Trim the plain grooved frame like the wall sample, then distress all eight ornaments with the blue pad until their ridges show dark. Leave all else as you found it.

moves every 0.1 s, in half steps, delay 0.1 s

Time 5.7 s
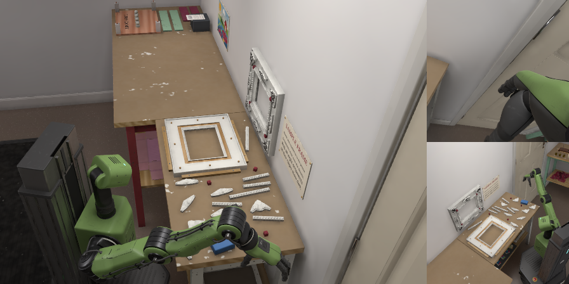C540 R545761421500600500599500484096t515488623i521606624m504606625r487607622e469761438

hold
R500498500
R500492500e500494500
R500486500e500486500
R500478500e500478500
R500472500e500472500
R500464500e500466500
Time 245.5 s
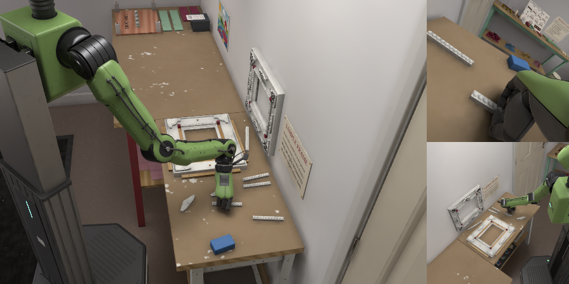C540 R521793507500600500499500400003t517533607i519559609m506543574r490540566e458714501

Rt501505497i501495496
Ri501496498m500500497r500500497
Rt501506498i501494498m500500497r500500497
Rm500500497
Rm500500497r500500497
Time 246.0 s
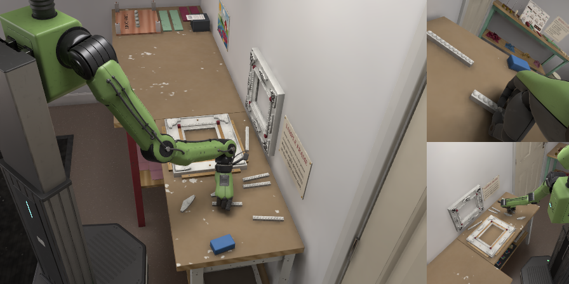C540 R521793507500600500499500400002t518534606i518559608m506544570r490540562e458714501

R500502508i501494497m500500497r500501497
R501490511498494499500
R501474511496488499500m500500497r500501497
R501450513496480499500
R497432516495472496500m500500497r500501498
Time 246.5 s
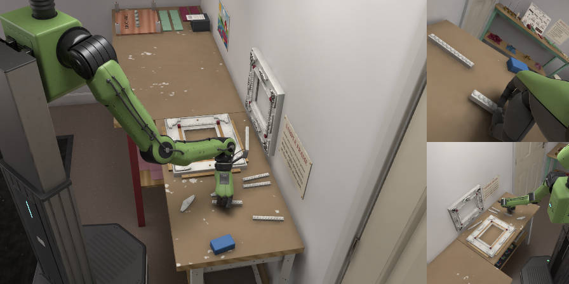C540 R521789507500600499505499400002t518534606i518559608m507544566r490541558e457714496

R491426523495466496500
R486430527496462499500
R482444534496462499500m500501499r500501499
R479456538498460499500
R476466539498460499500
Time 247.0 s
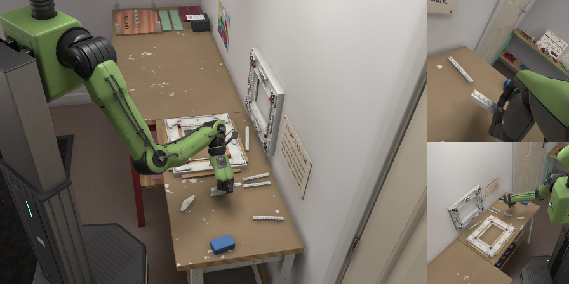C540 R518768509503600498539497408003t518534606i518559608m506544563r490543556e454711482

R473472542498462499500
R471476542498462499500
R471480544498462499500
R469482543498460499500
R468482545498460499500
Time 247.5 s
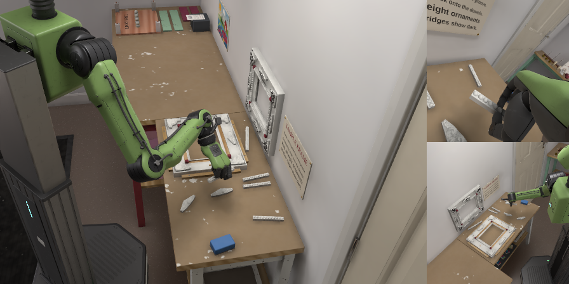C540 R513758513503600498568497427003t518534606i518559608m506545563r490543556e452707472

R464484546498462499500
R464486546496464499500
R465492542497468497500
R470496539499474498500
R475508535499486498500
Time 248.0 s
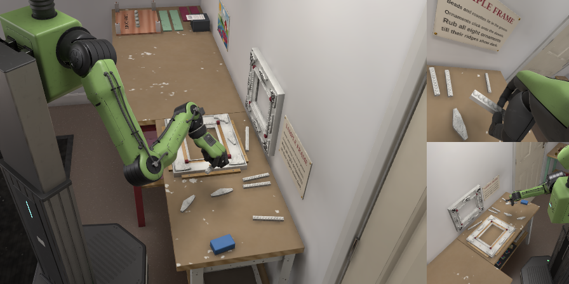C540 R509750517504600498586495449003t518534606i518559608m506545563r490543556e452703465

R481514530
R482518526498500499500
hold
hold
hold
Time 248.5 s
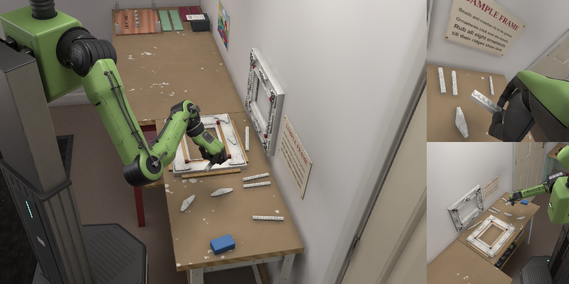C540 R508749518504600498588495453003t518534606i518559608m506545563r490543556e452703465

R485520525 B500500506
B499500518
B498500532
R483516528 B497500544
B497500555
B496500565
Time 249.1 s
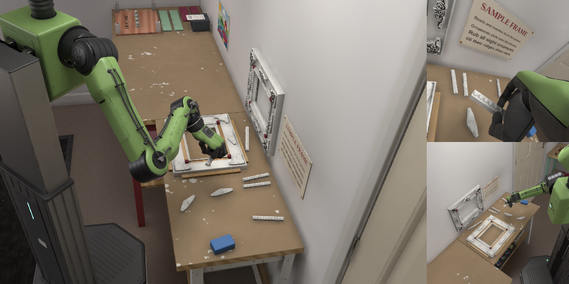C540 R507749533504600498593495464003t518534606i518559608m506545563r490543556e458703474

B496500572
R481518526 B494500581
R478518524 B494499584
B494499583
B496499580
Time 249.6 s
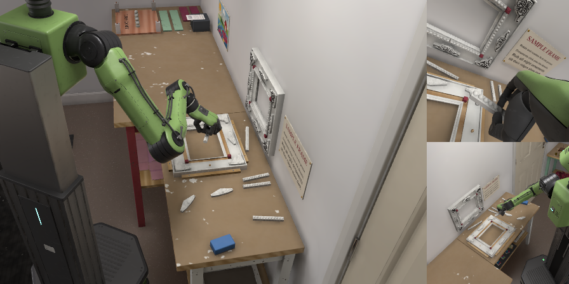C540 R500750565505600499599495487003t518534606i518559608m506545563r490543556e467703498

B496499576
B497499570
B497499563
B498499553
R513516500 B498499541
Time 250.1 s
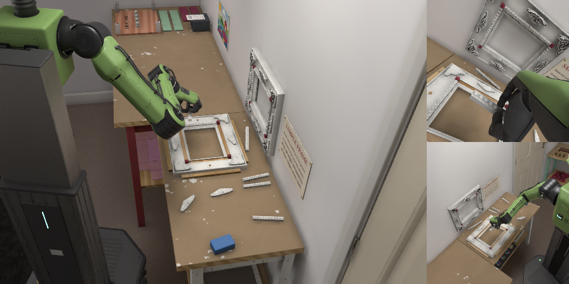C540 R478750598506600500599494514003t518534606i518559608m506545563r490543556e468704521

R516512498 B498500528
B499500515
R493496497
hold
hold
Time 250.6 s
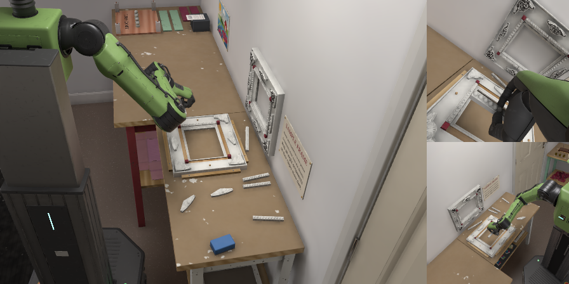C540 R476752603506600501598494520003t518534606i518559608m506545563r490543556e468704526

hold
hold
hold
hold
hold
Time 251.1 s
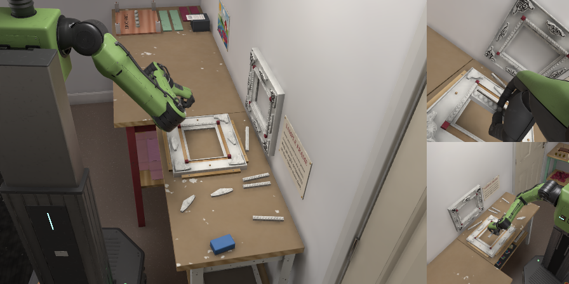C540 R476752603506600501598494520003t518534606i518559608m506545563r490543556e468704526

R500502500
R502514499e500514500
R500530500e500530500
R498544501e500544500
R498554501e497550499
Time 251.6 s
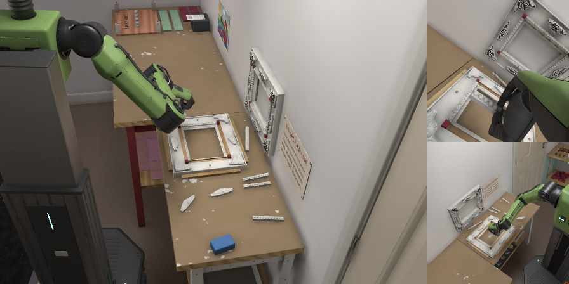C540 R476756603506600501598494520003t518534606i518559608m506545563r490543556e468709525

R498558501t500505498i501493496e496550498
R497552499e497548499
R498548501e500546500
R498546501e500546500
R498546501e500546500
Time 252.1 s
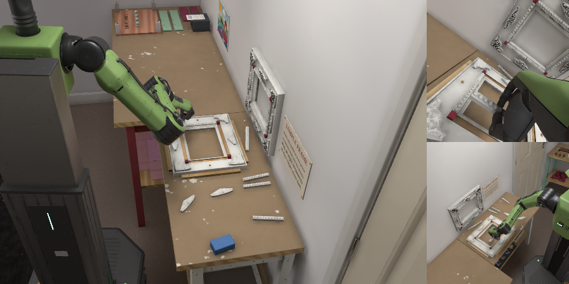C540 R476770603505600501598495520003t518534606i518559608m506545563r490543556e468722525

R498548501e500546500
R500544500e500546500
R499534498e504542502
R497516499e503524501
hold
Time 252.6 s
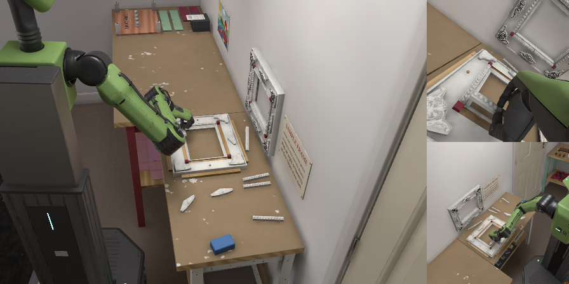C540 R476781603506600501598494520003t518534606i518559608m506545563r490543556e469732525

hold
hold
hold
R495518496499500503500
R489530491499498506500
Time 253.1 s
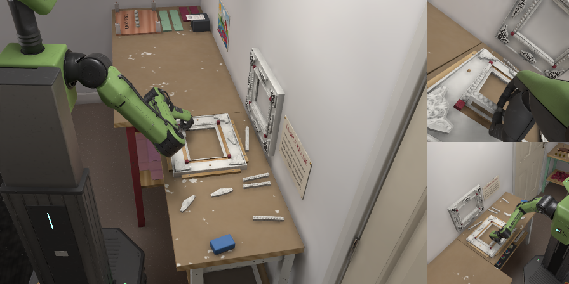C540 R476781603505600501598494520003t518534606i518559608m506545563r490543556e468732525

R490524492499498506500
hold
hold
hold
hold
R499504498
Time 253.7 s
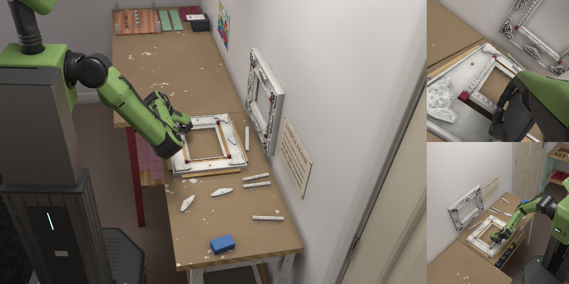C540 R474784602503600500598497521003t518534606i518559608m506545563r490543556e467733524

R499510498
R499514498499500503500
R500514500
R499510506
R498508508498500501500
